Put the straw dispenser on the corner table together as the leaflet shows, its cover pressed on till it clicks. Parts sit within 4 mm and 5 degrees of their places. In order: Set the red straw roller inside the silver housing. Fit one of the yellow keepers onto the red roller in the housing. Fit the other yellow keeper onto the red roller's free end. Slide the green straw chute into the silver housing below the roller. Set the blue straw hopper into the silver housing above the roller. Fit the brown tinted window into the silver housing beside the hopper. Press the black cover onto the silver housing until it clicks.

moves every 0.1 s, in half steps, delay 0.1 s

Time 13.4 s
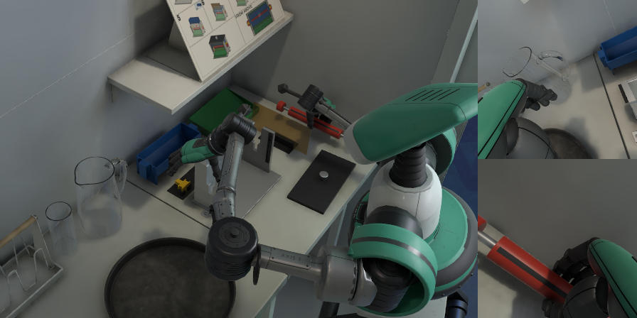C543 R577820635502600508548492587024t516529624i521567625m504568625r488568621l472566610e635800567 L489780526500600500595500468096t515512623i521394624m504394625r487393622l472396602e509735432

R445404485509464501500e491478535
R442408483509462504500e491476535
R441416480508460503500t499525491r500498500e489478531
R442424476507460504500e485480526
R440436470507462504500
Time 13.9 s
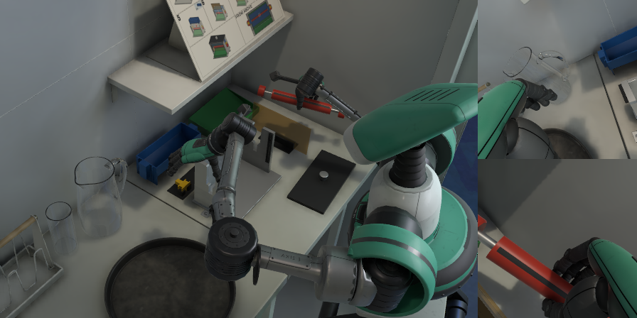C543 R562797631496599515517485598024t515529624i521567625m504568625r488569622l472566610e631795576 L488780526500600500595500468096t515512623i521394624m504394625r487393622l472396602e509735432

R438444467507462504500
R434454462505460503500i499487496r500496499l501498499
R435464457503460502500
R435472450503460502500
R435478445503460502500
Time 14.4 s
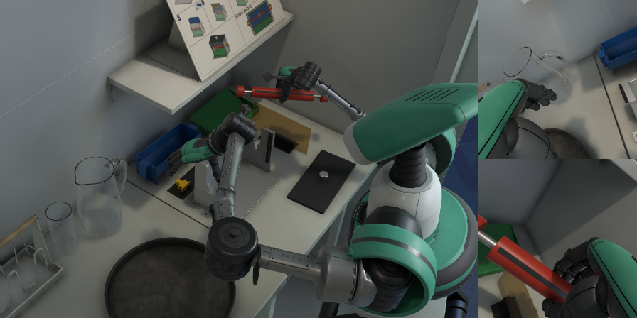C543 R545786620489598517482481596024t515529624i521567625m504568625r487568622l473566609e626792580 L488780526500600500595500468096t515512623i521394624m504394625r487393622l472396602e509735432

R437484439504460501500
R439488433504460501500i500486496l500499500e483494508
R442490428504462501500e484494506
R445492423506462502500e482498502
R448494418506460502500e481502500
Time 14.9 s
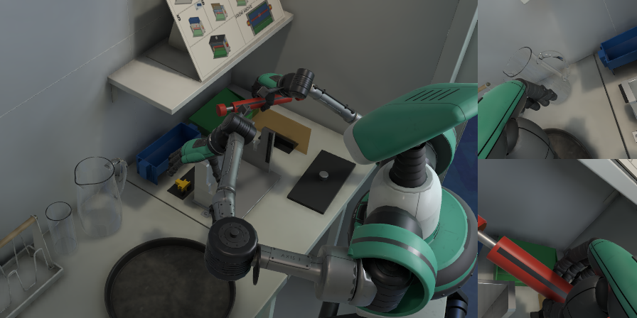C543 R530783605484597517453477585024t515529624i521567625m504568625r487568622l472566609e622791581 L488780526500600500595500468096t515512623i521394624m504394625r487393622l472396602e509735432

R453498412506460502500e482504498
R455500408506460502500
R457504405506462502500
R463512411506464502500
R470520423506468502500
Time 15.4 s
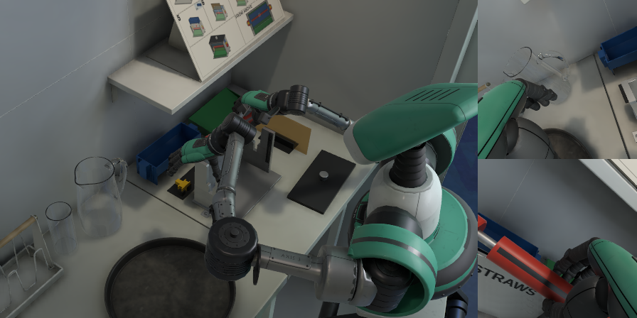C543 R518784582477596517427472562024t515529624i521567625m504568625r487568622l472566609e616791581 L488780526500600500595500468096t515512623i521394624m504394625r487393622l472396602e509735432

R479526445503478502500
R489526469501488503500
R496518488
R499508497500498500500
R500500500
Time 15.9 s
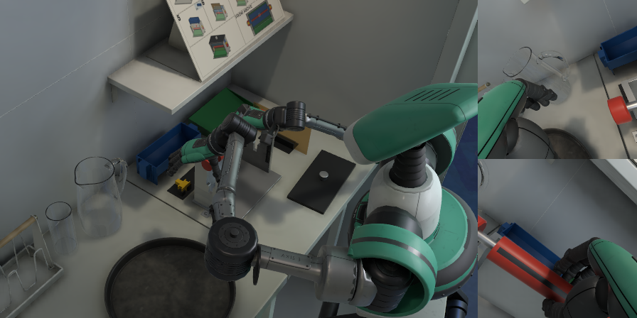C543 R514789572474595516419469550024t515529624i521567625m504568625r487568622l472566609e616794578 L489780526500600500595500468096t515512623i521394624m504394625r487393622l472396602e509735432

hold
hold
R503506499
R503514499502502501500
R503520499
R503522499
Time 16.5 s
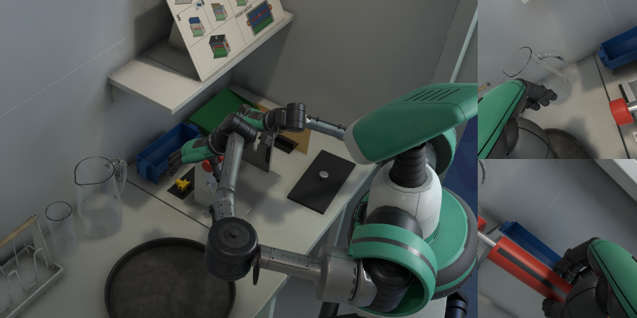C543 R514791572474595517419469550024t515529624i521567625m504568625r487568622l472566609e617794578 L488780526500600500595500468096t515512623i521394624m504394625r487393622l472396602e509735432

R502524501
R502528501
R501538498
R501550498e523504494
R501556498e524504492
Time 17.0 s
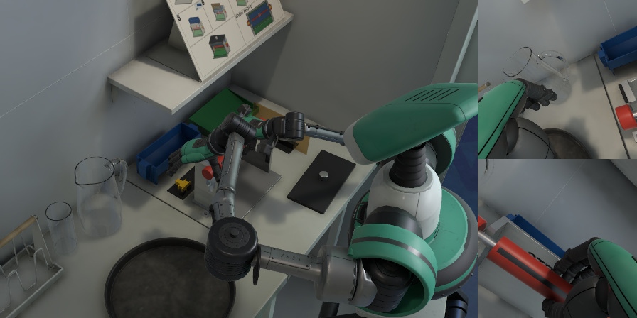C543 R514799572474595517420469551024t515529624i521567625m504568625r487568622l472566609e621795577 L488780526500600500595500468096t515512623i521394624m504394625r487393622l472396602e509735432

R502558501e523506491
R501556498e520508487
R501554498e518508488
R501546498e514506490
R501536498e510504492
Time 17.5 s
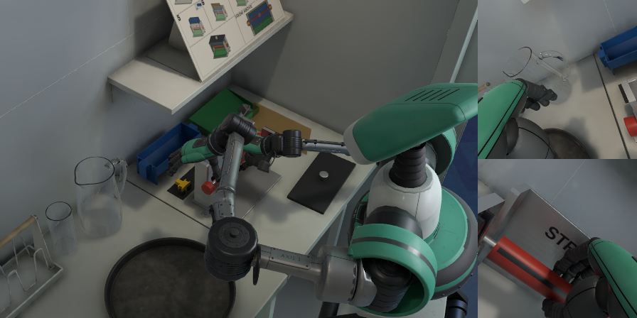C543 R514815572474595518420469551024t515529624i521567625m504568625r487568622l472566609e628797574 L488780526500600500595500468096t515512623i521394624m504394625r487393622l472396602e509735432

R500522500t500525490i499487496m501493497r500497500l500499500
R500512500
hold
Rt500528489i500485495r501496499
R500500500t501529488i500484495r501495499
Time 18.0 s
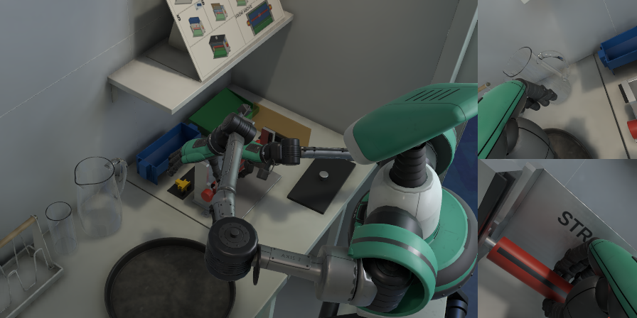C543 R514820572474595518420468550023t515529624i521567625m504567624r488567622l472566609e629798573 L489780526500600500595500468096t515512623i521394624m504394625r487393622l472396602e509735432

Rt501530488m500492497
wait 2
Rt500516495i500492498m500496499r500498499l500499500
Rt500500499i500500501m501500500r500501500l500501500
R501498498t500499500i500501500m500501500
Rt500499500i500501500m500502500r500502500l500502500
Rt500499500i500502499m500502500r500502500l500503500
Rt500498500i500503500m500503500r500503500l500503500
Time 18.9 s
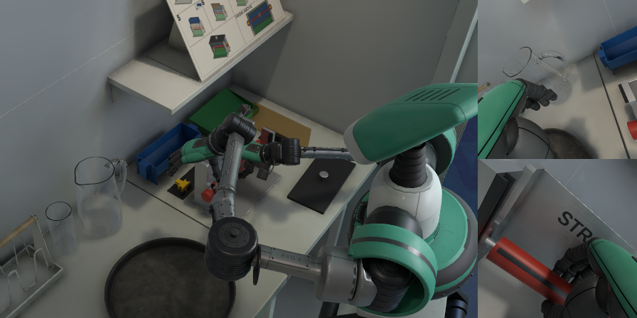C543 R514820572474595518420469551029t516526624i521570625m504570625r488570622l472569609e629798573 L488780526500600500595500468096t515512623i521394624m504394625r487393622l472396602e509735432

Rt500492500i500506500m500505500r500506500l500508500
Rt500493500i500504500m500503500
Ri500501500r500503499l500505500
R500496500r500500499
R504486498t500500501m500501501
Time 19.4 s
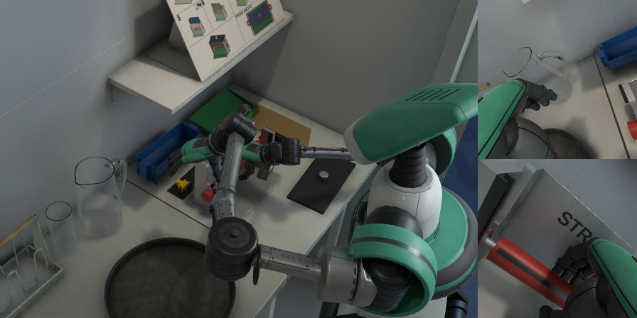C543 R514819572474595518420469551040t516519624i521574625m504574625r488575622l473577609e629798573 L488780526500600500595500468096t515512623i521394624m504394625r487393622l472396602e509735432

R508472496t500496501i500504500m500504501r500504500l500504500
R513460492i500505500m500505500l500505500
R512444493
R503424502499496502500
R491408511501492503500
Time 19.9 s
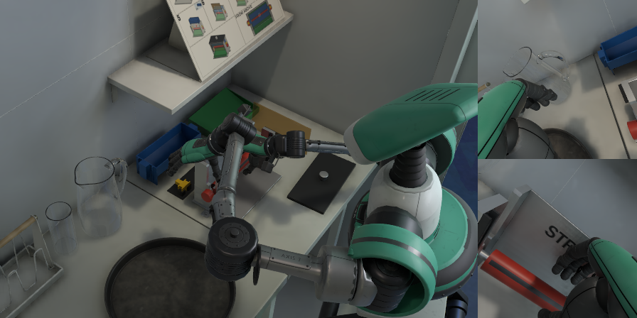C543 R516807571473595517419468550048t515515625i521578625m504579625r488579621l473581609e627796575 L489780526500600500595500468096t515512623i521394624m504394625r487393622l472396602e509735432

R480400520499488504500e464472536
R471400526498484506500
R456410534498478506500
R440430537499472509500
R424468536498468511500
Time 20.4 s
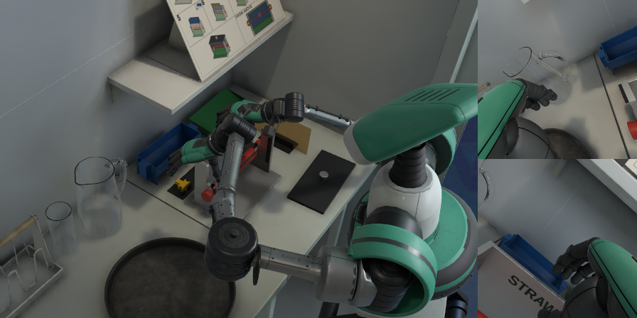C543 R508785577467594512414465538049t515515625i521579625m504579625r488579621l473581609e619790582 L489780526500600500595500468096t515512623i521394624m504394625r487393622l472396602e509735432

R414506532497466512500
R411536525497464512500
R417552520495464511500
R432556513496464507500
R445554507496464502500
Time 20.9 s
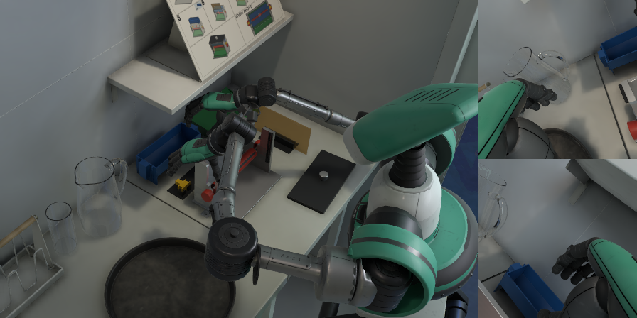C543 R485791583458591495409459508049t515515625i521579625m504579625r488579621l473582609e607787584 L488780526500600500595500468096t515512623i521394624m504394625r487393622l472396602e509735432

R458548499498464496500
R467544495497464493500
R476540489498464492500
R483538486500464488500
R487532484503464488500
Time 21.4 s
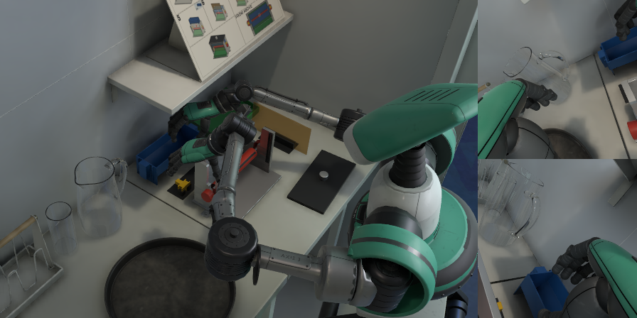C543 R477802581468593481409465478049t515515625i521579625m504579625r488579621l473582609e594784582 L488780526500600500595500468096t515512623i521394624m504394625r487393622l472396602e509735432

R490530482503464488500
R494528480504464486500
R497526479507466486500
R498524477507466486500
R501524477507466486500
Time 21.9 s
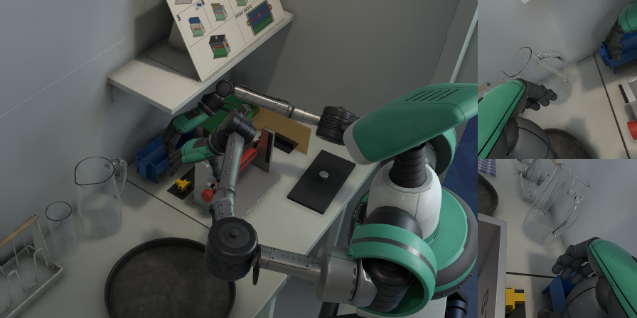C543 R476809575487597477418477448049t515515625i521579625m504579625r488579621l473582609e580779578 L488780526500600500595500468096t515512623i521394624m504394625r487393622l472396602e509735432

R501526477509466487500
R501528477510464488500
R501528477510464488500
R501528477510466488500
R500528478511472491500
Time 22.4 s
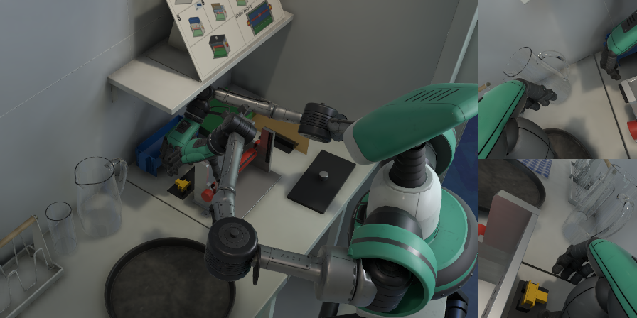C543 R477816570503598483434489425049t515515625i521579625m504579625r488579621l473582609e569772572 L488780526500600500595500468096t515512623i521394624m504394625r487393622l472396602e509735432

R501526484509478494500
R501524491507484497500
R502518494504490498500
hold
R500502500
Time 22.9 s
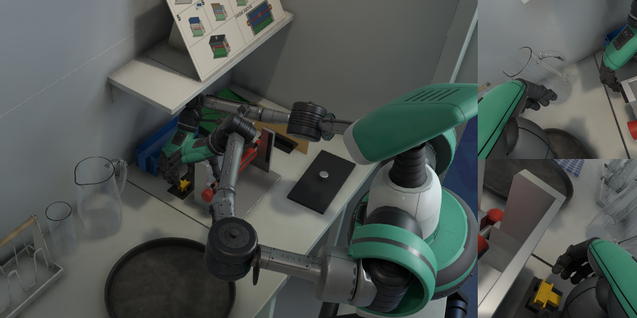C543 R478822567509599489447496416049t515515625i521579625m504579625r488579621l473582609e560765564 L488780526500600500595500468096t515512623i521394624m504394625r487393622l472396602e509735432

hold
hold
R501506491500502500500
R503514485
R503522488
